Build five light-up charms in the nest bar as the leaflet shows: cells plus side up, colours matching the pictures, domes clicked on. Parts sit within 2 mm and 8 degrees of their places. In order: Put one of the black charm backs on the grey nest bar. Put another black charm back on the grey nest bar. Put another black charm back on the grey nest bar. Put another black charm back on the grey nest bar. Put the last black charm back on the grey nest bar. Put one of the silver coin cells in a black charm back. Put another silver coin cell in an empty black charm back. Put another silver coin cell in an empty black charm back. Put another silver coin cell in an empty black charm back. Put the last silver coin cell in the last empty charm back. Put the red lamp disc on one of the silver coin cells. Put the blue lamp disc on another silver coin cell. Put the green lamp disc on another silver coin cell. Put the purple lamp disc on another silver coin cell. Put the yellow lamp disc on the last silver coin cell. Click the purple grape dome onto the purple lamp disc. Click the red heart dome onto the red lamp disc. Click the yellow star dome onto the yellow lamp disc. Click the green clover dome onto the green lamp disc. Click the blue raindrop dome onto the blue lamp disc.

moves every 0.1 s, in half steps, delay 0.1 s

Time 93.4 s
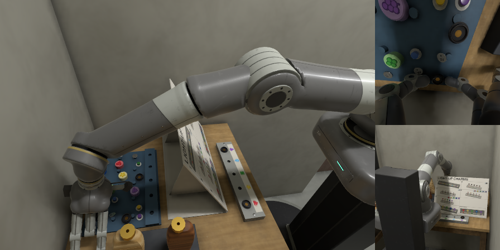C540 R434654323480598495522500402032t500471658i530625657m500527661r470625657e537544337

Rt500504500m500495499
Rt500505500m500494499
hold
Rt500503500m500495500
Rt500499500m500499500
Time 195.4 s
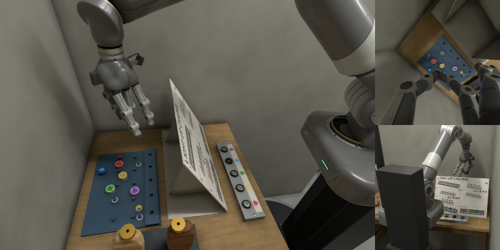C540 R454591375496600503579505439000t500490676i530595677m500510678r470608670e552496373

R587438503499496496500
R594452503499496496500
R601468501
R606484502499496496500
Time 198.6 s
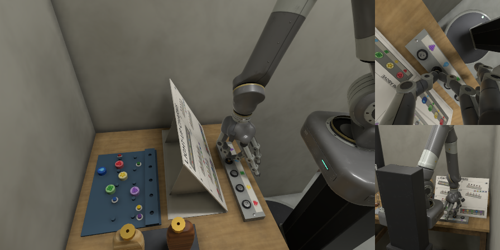C540 R545642378500600500585500448000t500490676i530595677m500510678r470608670e577479376

Rt500503498i500508496m500493497r500504497
Rt500494499i500520488m500503499r500511492
Rt500487500i500521487m500510500
Rt500487500i500516489m500511500r500508494
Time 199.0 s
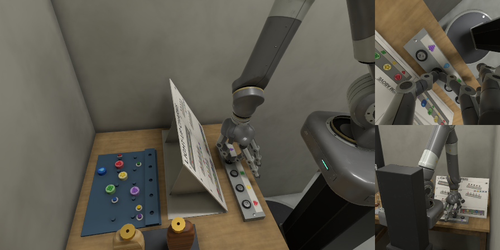C540 R545644378500600500585500448000t500489675i530603672m500510678r470612667e575480376

Ri500513490r500505495
Ri500509493r500505495
Rr500506495
hold
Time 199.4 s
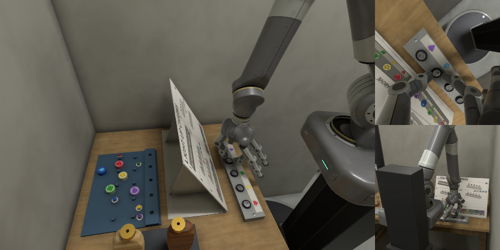C540 R545644378500600500585500448021t500477676i530623658m500521678r470620660e575480376

hold
R500486500
R500472500
R502466500
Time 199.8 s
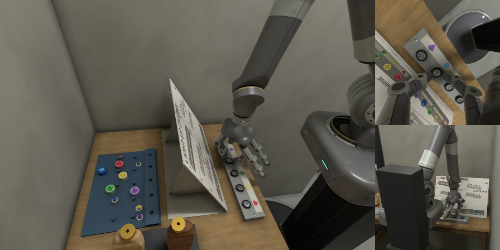C540 R545643378500600500585500448022t500476675i530625657m500521678r470625657e576480376

R500468500
R500482500
R500496500
hold
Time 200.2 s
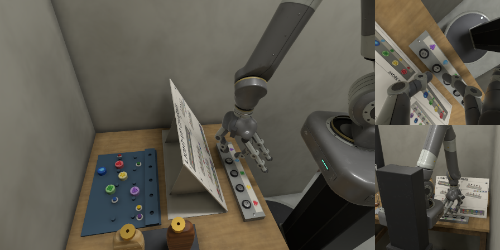C540 R545637378500600500585501448022t500476675i530625657m500521678r470625657e583476375

hold
Rt500500501m500501501
Rt500490504m500510503
Rt500470507m500532506
Rt500445504m500553503
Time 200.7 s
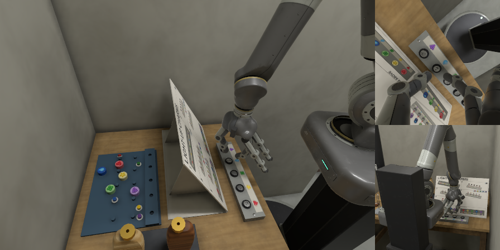C540 R545637378500600500585500448033t500471678i530625657m500528680r470625657e583476375

Rt500445498m500552498
Rt500457493m500538494
Rt500478493
hold
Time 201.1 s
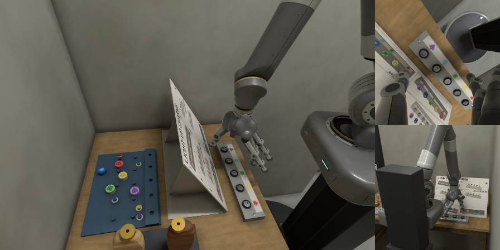C540 R545637378500600500585500448150t500413679i530625657m500586680r470625657e583476375

hold
R494486501500502498500t500502499m500497500
R486472501500506498500t500510499m500488499
R478458501500510498500t500511499
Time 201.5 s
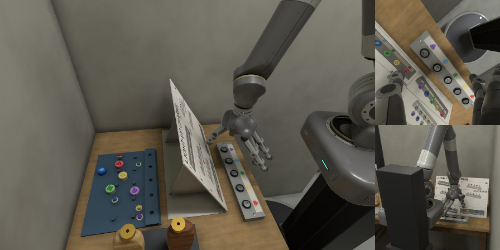C540 R544634379500600500585500447152t500411677i530625657m500587679r470625657e584476375

R468444504499514496500t500510499m500491499
R458430504499518494500t500508500m500489500
R450420504497522495500t500507500m500488500
R446414505497524495500t500506500m500488500
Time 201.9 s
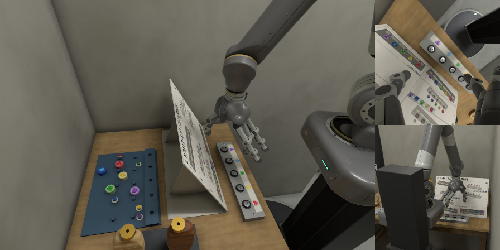C540 R537621379503600499578497437125t500424676i530625657m500572678r470625657e591472372

R444414506496526493500t500507500m500488500
R442416506496526493500t500507500m500488500
R439416505496526493500t500508500m500488500
R439418505496528493500t500509500m500488500
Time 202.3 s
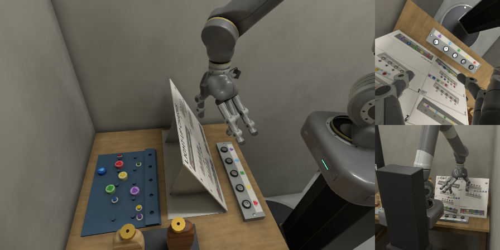C540 R524601381507600495563492423102t500431676i530625657m500557678r470625657e595471369

R435420506496530493500t500509499m500488494
R429424505494530493500t500509500m500488489
R425430504494530493500t500509500m500487484
R419442504494530493500t500510500m500489488
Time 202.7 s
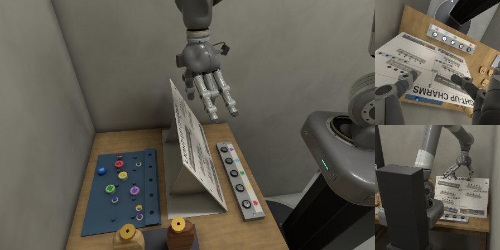C540 R509583381510599489544486411076t500441676i530625657m500540670r470625657e591472371

R412458503494530493500t500510499m500490493
R408484502493528496500t500511492m500491498
R408508502493528496500t500512487m500487499
R412536502493530496500t500512484m500489500
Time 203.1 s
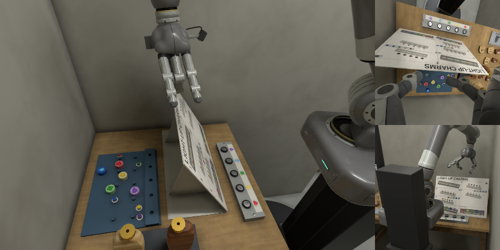C540 R490576382512598482522480405049t500454672i530625657m500527660r470625657e577479376

R414558501493530498500t500512488m500495500
R422572501494532500500t500509494m500496500
R428578501494532500500t500507498m500498500
R435584502494530500500t500505500
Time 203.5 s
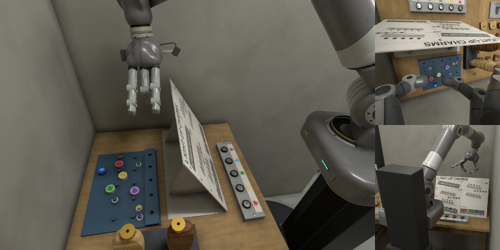C540 R472588382510596474498474403026t500469657i530625657m500518660r470625657e560492382

R437588503494530500500t500505501
R439588503492530502500t500507501
R441588502492528502500
R443590504494528501500t500506500
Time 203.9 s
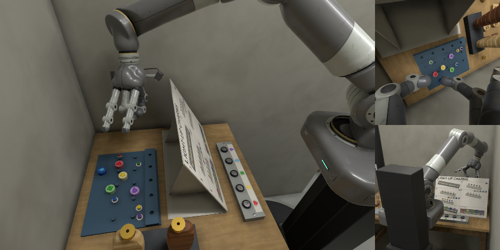C540 R458607382505594467476469408019t500475658i530625657m500517660r470625657e547507386

R443592504495528503500t500505500
R446592505495526503500t500501499i500499501m500497499r500499501
R448588505495524503500t500502500i500500499m500499500r500499500
R453580503495522503500t500501499i500499500m500498499
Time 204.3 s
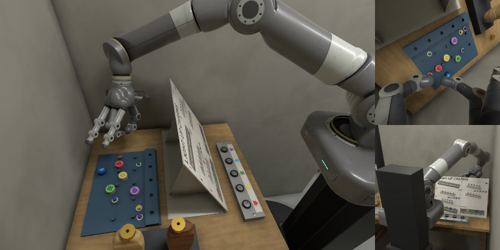C540 R446626383498592462459465416013t500479658i530624657m500516660r470625657e538524389

R462570503497518503500t500502500i500502498m500501500r500501499
R472554503499514502500t500501500r500505496
R484542502499508502500i500505496r500505496
R492534502i500504496
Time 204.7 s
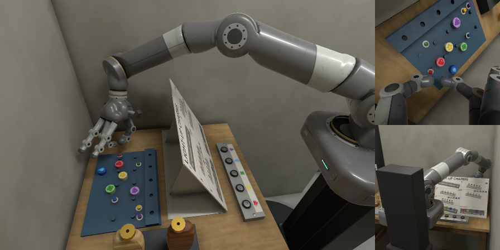C540 R438639384493591460449462423012t500481658i530622659m500516660r470624658e533539390

R498528500500502502500i500502498
R500516500
hold
hold
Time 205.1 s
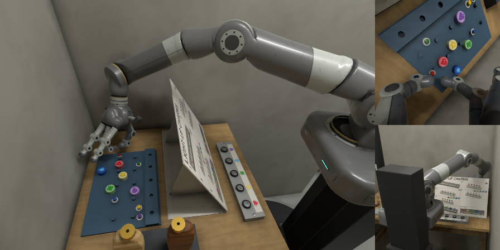C540 R437644384492591460448462423012t500481658i530625656m500516660r470623658e532543391

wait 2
R500506500
R500514500
R500520500
R500522500
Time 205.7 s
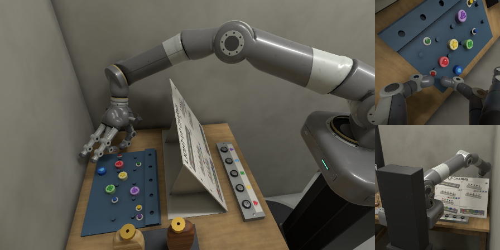C540 R437646384492591460448462423012t500481658i530625656m500516660r470623658e532544391

R500524500
R500522500
R500516500
R500510500
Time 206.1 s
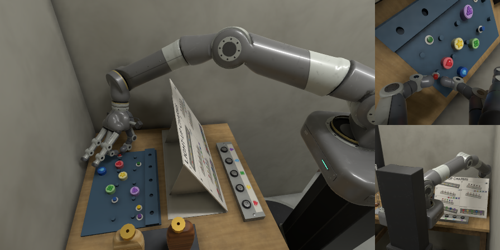C540 R437651384492591460448462423012t500481658i530625656m500516660r470623658e531548391

hold
hold
Rt500504500m500496501
Rt500505500
Rt500505500m500495500
